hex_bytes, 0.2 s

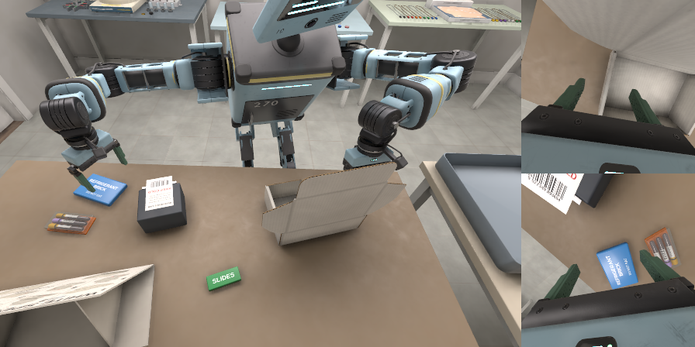R -436 558 470, 2 100 -2, -44 -1 -90, 108. L 297 544 429, 5 98 -20, -97 0 -24, 80. Base. Camera 667, 2 76 65, 100 -3 0

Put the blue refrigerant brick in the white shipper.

5E78877FF81E7CA70F03D800800800800800800451800800800
